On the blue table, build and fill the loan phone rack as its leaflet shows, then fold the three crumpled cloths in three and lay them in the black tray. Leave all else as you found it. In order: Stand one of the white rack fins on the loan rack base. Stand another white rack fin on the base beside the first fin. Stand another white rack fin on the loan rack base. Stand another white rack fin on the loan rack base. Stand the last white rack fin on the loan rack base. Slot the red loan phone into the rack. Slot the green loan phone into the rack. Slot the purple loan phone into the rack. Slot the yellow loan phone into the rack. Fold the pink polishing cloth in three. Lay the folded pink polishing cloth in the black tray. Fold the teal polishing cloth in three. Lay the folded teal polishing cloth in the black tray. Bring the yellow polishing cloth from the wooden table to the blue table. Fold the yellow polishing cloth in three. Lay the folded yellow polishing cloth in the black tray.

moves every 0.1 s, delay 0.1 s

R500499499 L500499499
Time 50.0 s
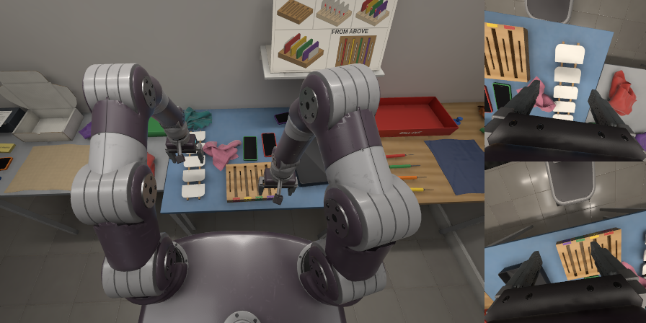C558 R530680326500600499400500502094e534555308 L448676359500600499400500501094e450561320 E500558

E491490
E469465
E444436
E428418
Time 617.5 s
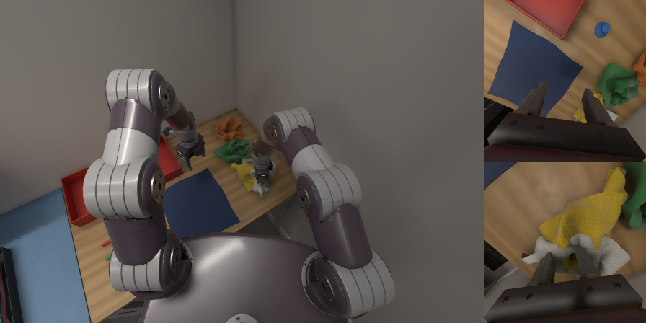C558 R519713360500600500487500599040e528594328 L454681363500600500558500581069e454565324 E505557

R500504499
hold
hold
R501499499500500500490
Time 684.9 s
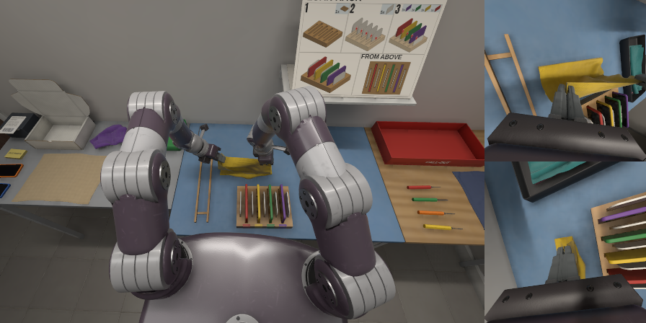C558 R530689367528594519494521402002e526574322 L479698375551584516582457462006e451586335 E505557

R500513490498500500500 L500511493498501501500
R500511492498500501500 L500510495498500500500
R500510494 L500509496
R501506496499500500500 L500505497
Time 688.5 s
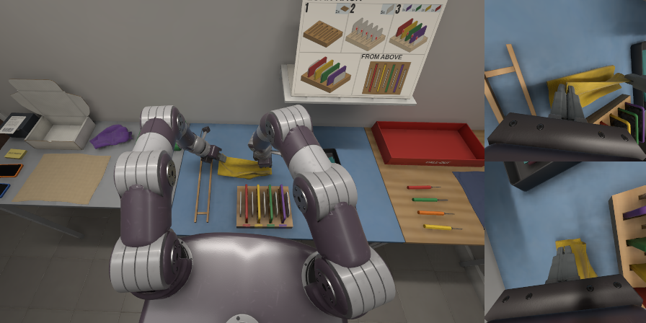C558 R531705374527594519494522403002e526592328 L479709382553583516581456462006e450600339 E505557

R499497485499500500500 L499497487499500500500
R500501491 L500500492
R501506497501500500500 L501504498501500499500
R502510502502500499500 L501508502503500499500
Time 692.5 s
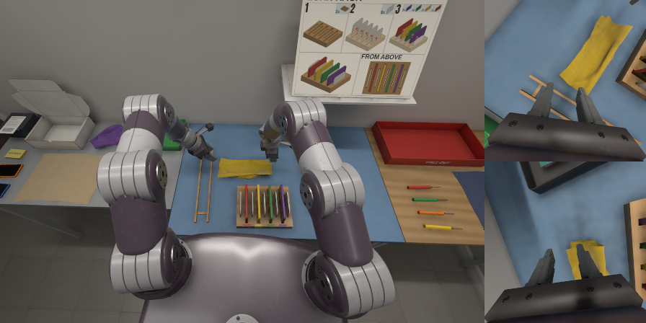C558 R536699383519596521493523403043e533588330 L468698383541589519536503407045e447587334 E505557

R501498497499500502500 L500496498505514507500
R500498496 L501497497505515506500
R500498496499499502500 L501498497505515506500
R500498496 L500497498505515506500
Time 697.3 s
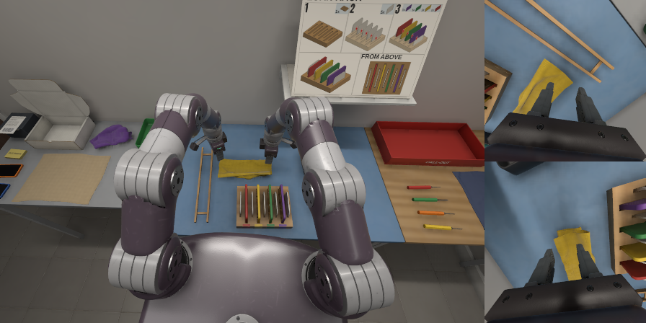C558 R530699379501600507491507401043e536587331 L474697382502600505461496592045e465587333 E505557

R498499499 L504500501500516501500
R498500500 L504500501500516502500
R498500499 L504501500500516502500
R498499499 L505501500500516501500
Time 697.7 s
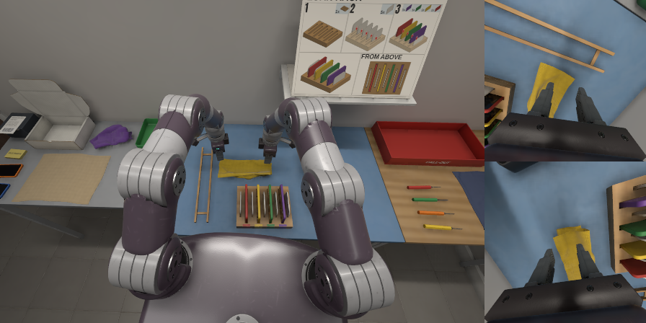C558 R529699379501600506491506401043e536588331 L476698383501600505485496599045e467588334 E505557

R498499499 L505501501499516501500
R498500499 L504501501499515501500
R499500499499500500500 L502501499500509501500
hold
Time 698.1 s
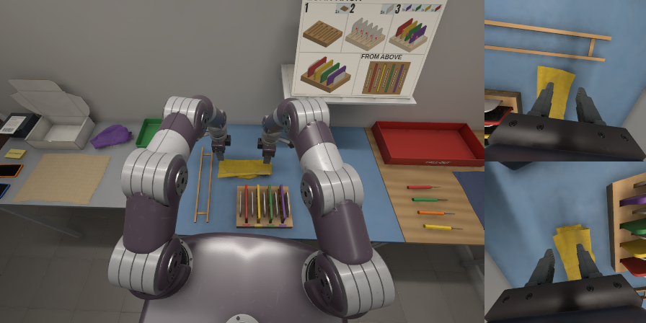C558 R528699379501600506491506401043e535588331 L477699384501600503508497600045e468590334 E505557

hold
hold
B503500500
R500499499 B510500500
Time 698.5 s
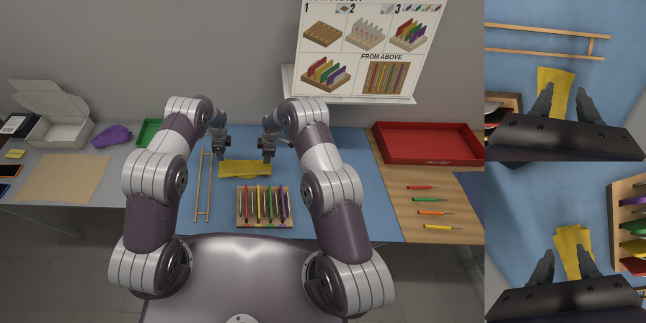C558 R528699379501600505491505401043e535589331 L477699384500600504509496600045e468590334 E505557

B517500500
B515500500
hold
L500497497
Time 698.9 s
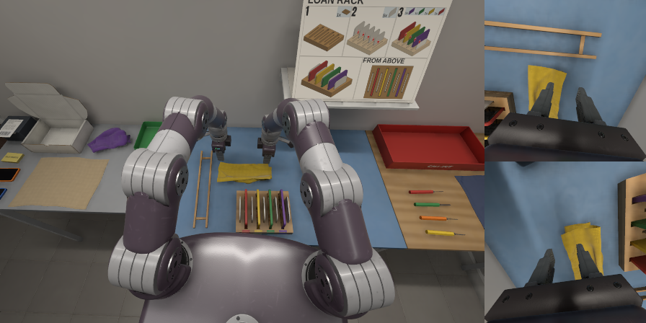C558 R528700379501600504491504401043e535589329 L477700383500600503509497600045e468590332 E505557

hold
hold
hold
hold
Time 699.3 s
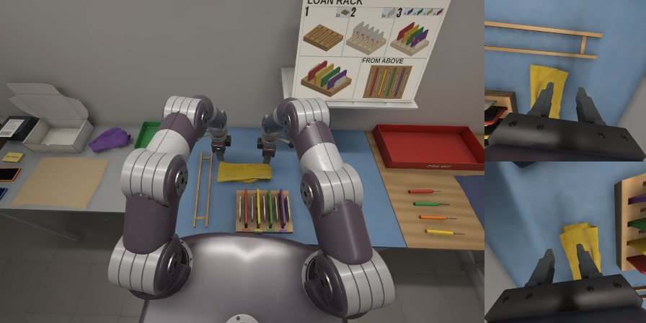C557 R528698380501600505491505401043e535588332 L477698384500600504509496600045e468589335 E505557

hold
hold
hold
hold
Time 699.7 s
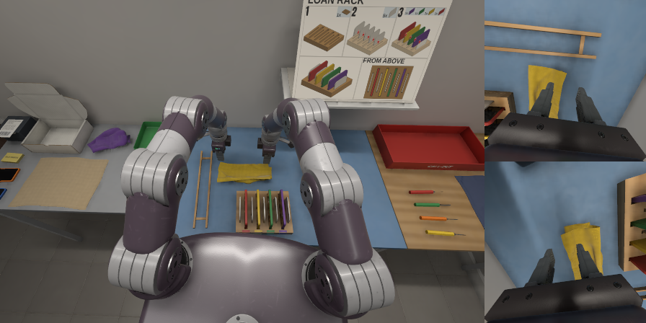C558 R528699379501600505491505401043e535589331 L477699383500600504509496600045e468590334 E505557

R500506500498500500500 L501506499499500500500
R499513502497500500503 L502513500497500500500
R499518502496500501500 L503518501496500500500
R498520502495500501500 L504521500496500501500
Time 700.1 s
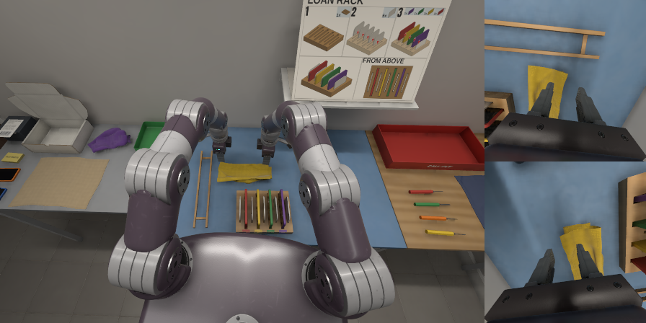C558 R527703380500600502491502400046e535593332 L478703384500600500509499600045e468593335 E505557

R498520502495500500500 L504521499496500501500
R499520501495500500500 L504520499496500500500
R499517501497500501500 L503517500497500500500
R500514500498500501500 L502515500
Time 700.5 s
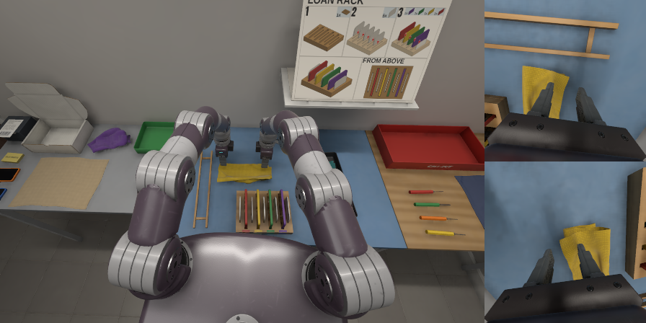C558 R527712381500600493491493401046e535606334 L479712384499600494509506599045e470604338 E505557

R500511500 L501512500
R500509500 L500509501
R500507500 L500508499
R500506499 L500506499
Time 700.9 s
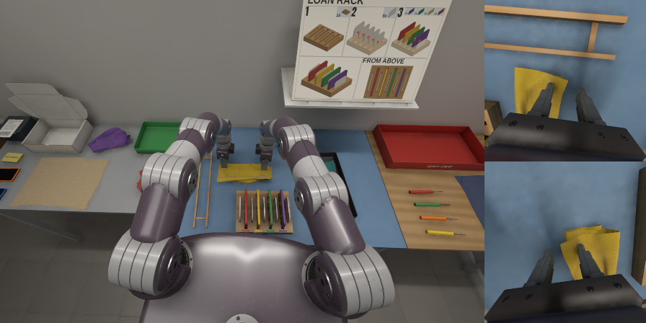C558 R527717381499600492491492401046e535613334 L480718384499600493509507599045e470611339 E505557

R500503499
L500500500
hold
hold
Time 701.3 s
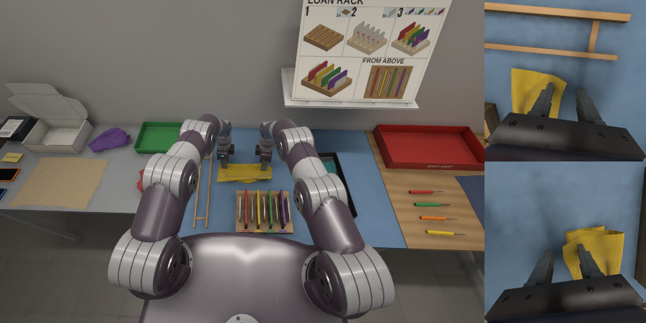C558 R527719382499600492491492401046e535616334 L480719385499600493509507599045e470613339 E505557

hold
R500500499 L500500498
R500501499 L500501498
R500502498 L500502499
R500503498 L500502499
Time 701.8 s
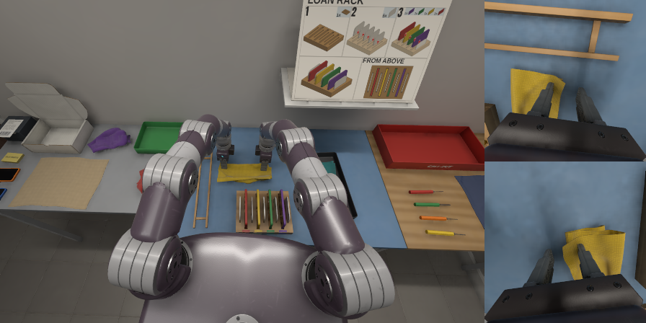C558 R527719382499600492491492401046e535616334 L480720384499600493509507599045e470613339 E505557

R500503498 L500503499
R501503499
hold
R501503498
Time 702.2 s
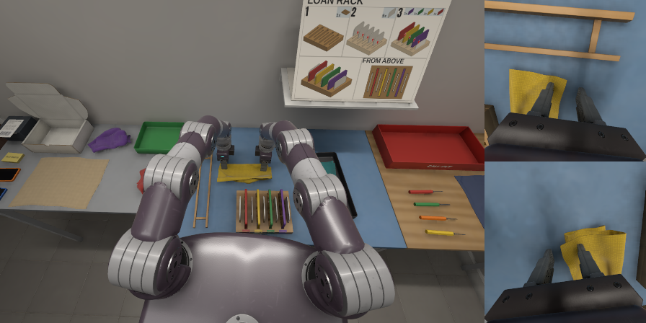C558 R527720382499600493491493401046e535617335 L480721385499600493509507599045e470615339 E505557

hold
hold
L500501498499500500500
R500503497500499500500 L500502498
R500502496500499500492 L500502497498500500494
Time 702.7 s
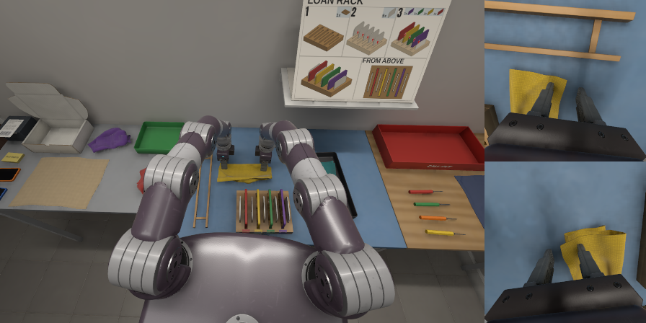C558 R527720382499600493491493401046e535617335 L480721385499600493509507599044e470615340 E505557

R500502495 L500502495
R500502494499500500494 L500502494499501500489
R500502493 L500502493
R500502493499500500494 L500502493498500500494
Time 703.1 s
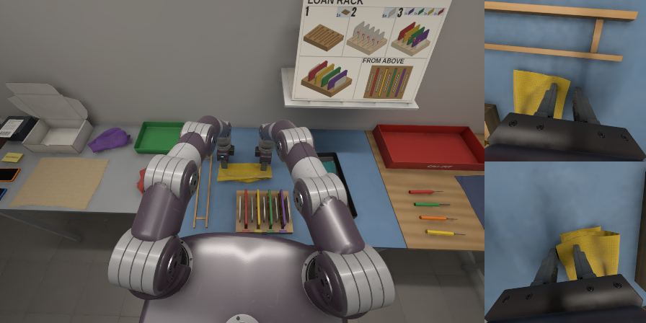C558 R526720381500600493491493401032e535616334 L480721384499600491509509599033e470615339 E505557

R500502493498500500500 L499502493
R500502494498500501494 L499502494498500500494
R500502494 L499501494
R501502495498500500494 L500502495499500500494
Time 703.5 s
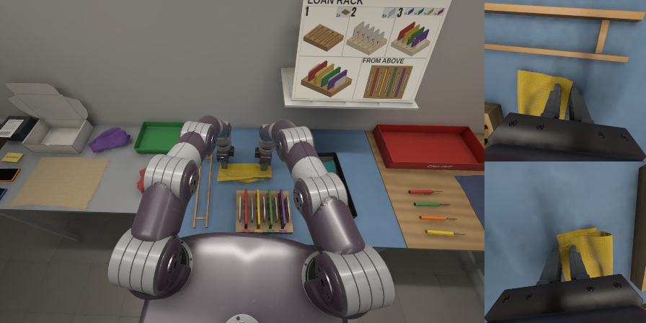C558 R526720379499600491491491401020e535615334 L480721382499599489509511599020e470615339 E505557

R501503494 L500502494498500500500
R500503494498500500493 L499502494498500500492
R500502494498500500493 L499502494499500500492
R500503495 L499503496500500500495
